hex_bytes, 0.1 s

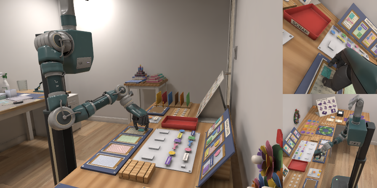R -16 403 1008, 2 100 -1, 93 -2 -35, 21, tips 15 22 124, 15 71 126, 7 44 63, -10 42 57, -22 41 51. Base. Camera 420, -1 21 98, 100 4 0

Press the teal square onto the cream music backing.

800800800800800800BF980080080080080080080080881980D7E581680C7EF830800800800
